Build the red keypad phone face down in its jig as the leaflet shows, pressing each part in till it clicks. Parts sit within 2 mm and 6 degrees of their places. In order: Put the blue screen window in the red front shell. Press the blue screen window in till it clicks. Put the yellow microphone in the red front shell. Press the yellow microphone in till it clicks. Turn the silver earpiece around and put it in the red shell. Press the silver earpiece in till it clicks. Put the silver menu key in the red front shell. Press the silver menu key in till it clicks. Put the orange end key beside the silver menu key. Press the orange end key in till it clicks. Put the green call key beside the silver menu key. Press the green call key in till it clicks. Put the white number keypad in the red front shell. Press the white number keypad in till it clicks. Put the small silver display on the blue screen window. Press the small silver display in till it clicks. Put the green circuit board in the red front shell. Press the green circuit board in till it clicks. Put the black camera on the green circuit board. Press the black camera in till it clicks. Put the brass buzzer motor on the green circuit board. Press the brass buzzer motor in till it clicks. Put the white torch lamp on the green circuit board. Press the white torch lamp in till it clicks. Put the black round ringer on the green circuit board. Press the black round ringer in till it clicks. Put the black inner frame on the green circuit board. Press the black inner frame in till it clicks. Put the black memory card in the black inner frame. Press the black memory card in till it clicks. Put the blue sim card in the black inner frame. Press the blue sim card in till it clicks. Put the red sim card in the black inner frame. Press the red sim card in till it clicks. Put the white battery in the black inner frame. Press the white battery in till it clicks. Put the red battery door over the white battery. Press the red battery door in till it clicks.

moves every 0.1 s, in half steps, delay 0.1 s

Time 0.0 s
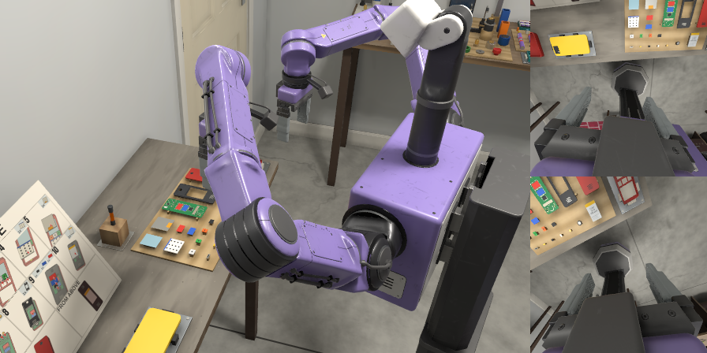C537 R523686540500600500551500586094e598628578 L485661459500600500550500586094e501627379

hold
R500496500 L500496500
R500484500e500486500 L500486500e500486500
R500468500e500468500 L500468500e500468500
R500452500e500452500 L500452500e500452500
R502438499e502444499 L502438499e501442502
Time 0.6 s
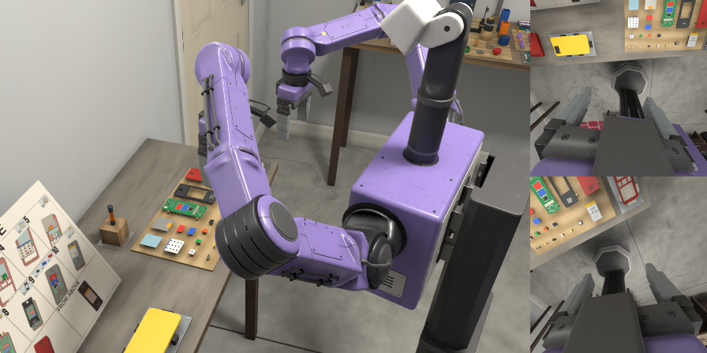C537 R522683540500600500551500586094e598624578 L485657459500600500550500586094e502623379

R502436499e502442499 L502436499e501442502
R500438500e502442499 L500436500e501442502
R500444500e500444500 L500444500e500444500
R500446500e500444500 L500446500e500444500
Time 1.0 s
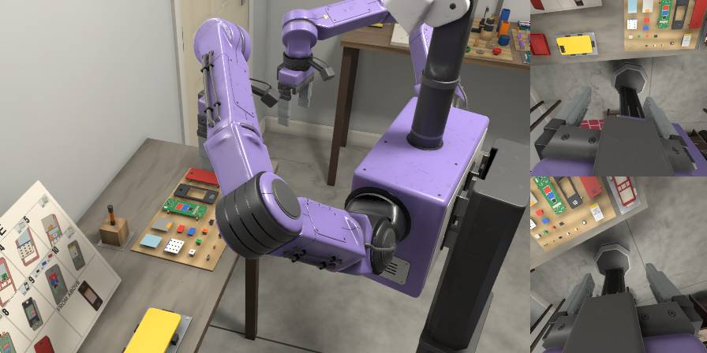C537 R523672540500600500551500586094e598614577 L485647459500600500550500586094e502613379

R500446500e500444500 L500446500e500444500
R500444500e500444500 L500444500e500444500
R500444500e500444500 L500444500e500444500
R500446500e500446500 L500446500e500446500
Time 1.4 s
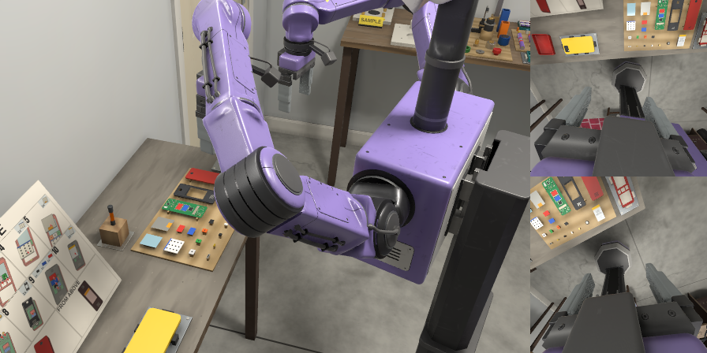C537 R523663540500600500551500586094e598604577 L485637459500600500550500586094e502603379

R500456500e500450503 L500456500e499450498
R500472500e498462504 L500472500e496464498
hold
hold
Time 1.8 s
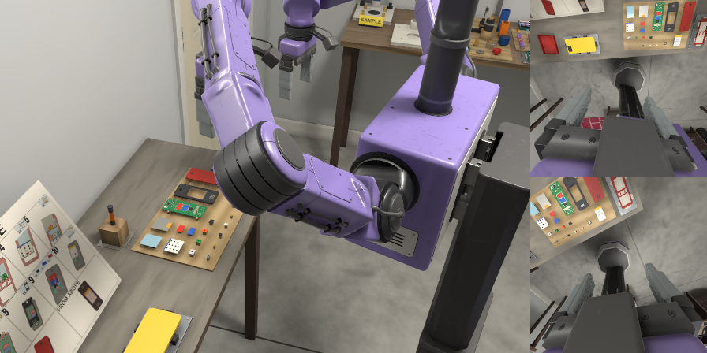C537 R523656540500600500551500586094e597597578 L485630459500600500550500586094e501597379

hold
hold
hold
B500500499
B502500491
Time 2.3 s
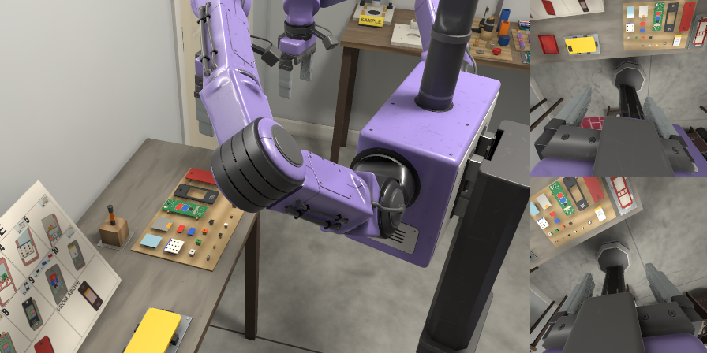C537 R523656540500600500551500586094e597597578 L485630459500600500550500586094e501597379

L500498500 B504500477
R501500502 L500498503 B507500459
B510499444
R503500508 L502500509 B513499432
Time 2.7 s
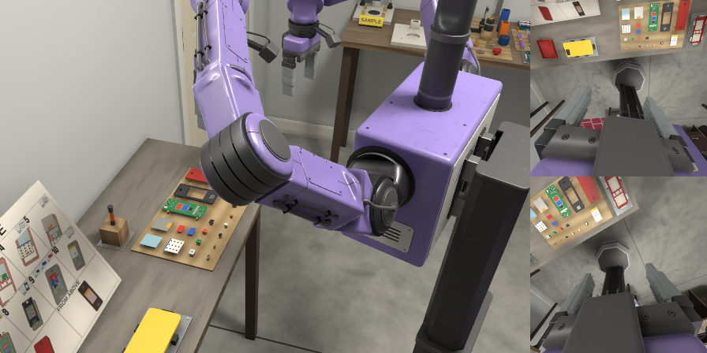C537 R527656545500600500557500582094e607597578 L484630467500600501556499583094e492596389

B514499426
B514499425
B513499427
B512499434
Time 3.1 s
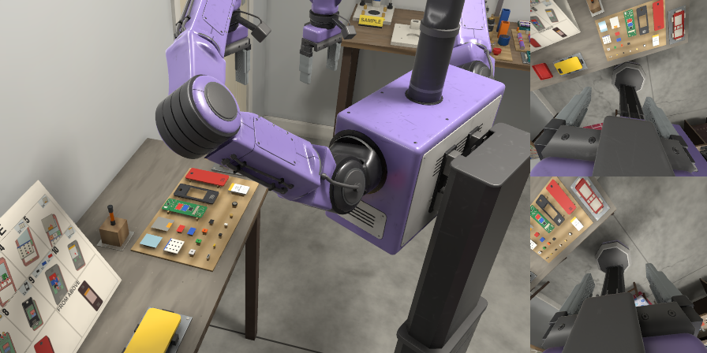C537 R542656561500600500572500569094e627597576 L483630493500600500572500569094e475596415

B510499445
L500498497 B507500460
R498500497 B504500477
hold
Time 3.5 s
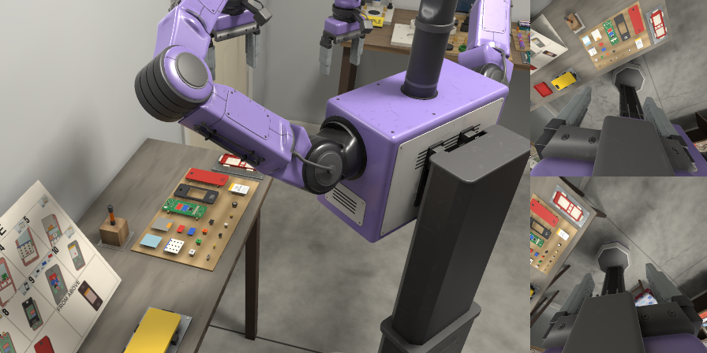C537 R553656569500600500581500559094e637597573 L486630509500600500581500559094e469596429

L498500491
L498500494
hold
hold
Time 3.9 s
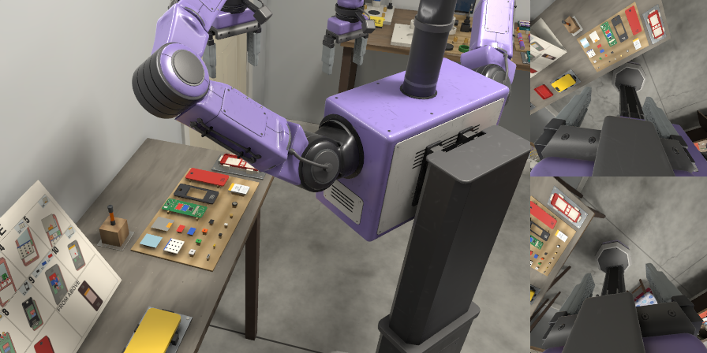C537 R554656568500600500582500558094e638597572 L486630510500600501581500558094e468597431

hold
L496524501500492500500e482520503
L489552495498482501500e466544505
L481586494498472501500e454566502
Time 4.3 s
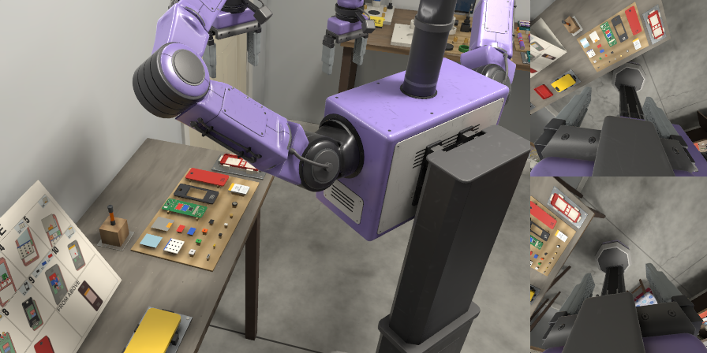C537 R554656569500600500582500558094e638597572 L486631510500600500581500559094e468597431

L476608495500468500500
L473624497500464500500
L475632496500462500500
L475636496500462500500
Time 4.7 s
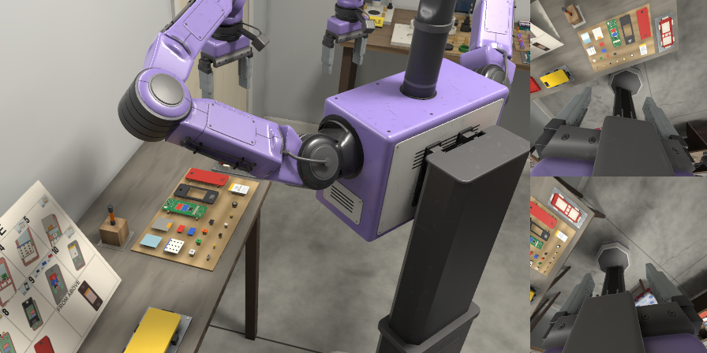C537 R554656569500600500582500558094e638597572 L482650509500600500567500574094e459611430

L475638493500462500500
L474640495500462500500
L472638496500460500500
L472636496500462500500
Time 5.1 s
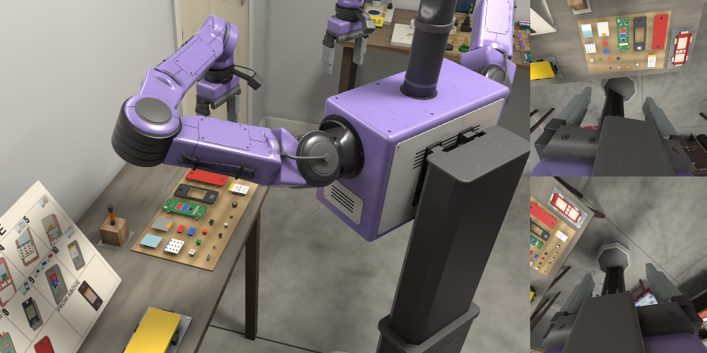C537 R554656569500600500582500558094e638597572 L478674509500600499549501587094e456620428

L475630496503464500500
L479612495503474500500
L485588496
L489552498
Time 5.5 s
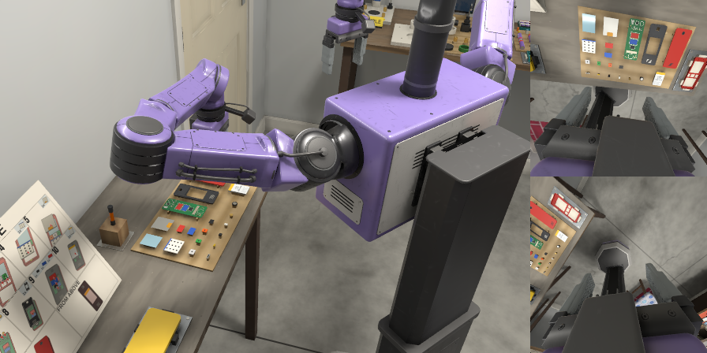C537 R554656569500600500582500558094e638597572 L473695508500600500531500595094e454627427

hold
L497506500
L500500500
hold
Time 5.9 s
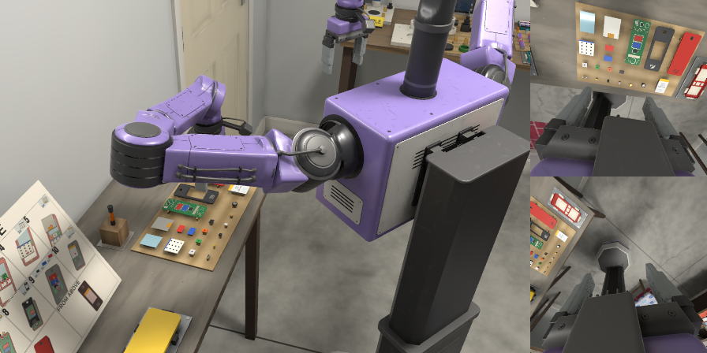C537 R554656569500600500582500558094e638597572 L472700508500600500530500595094e454628428

L499496498
L486486495
L468478491
L443488480
L421510471498500501460
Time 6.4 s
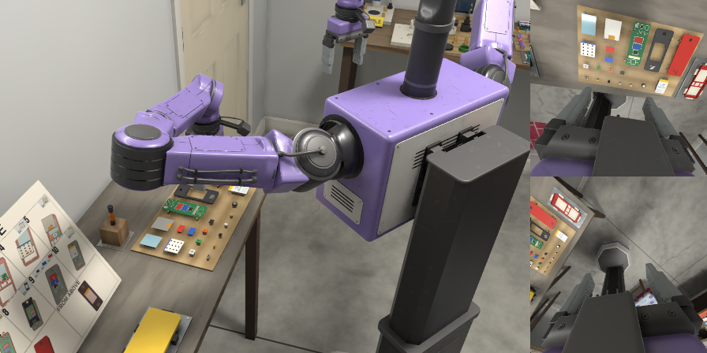C537 R554656569500600500582500558094e638597572 L469698507500600500530500595094e454629424

L410540462498500501460
L406560460498500501460
L412576461500498500487
L419584460
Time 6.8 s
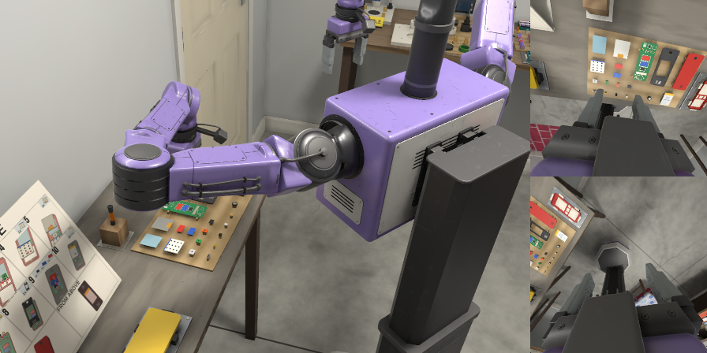C537 R554656569500600500582500558094e638597572 L455704501500600500530500595048e456636418

L427590464
L434592464
L441588471
L452584476
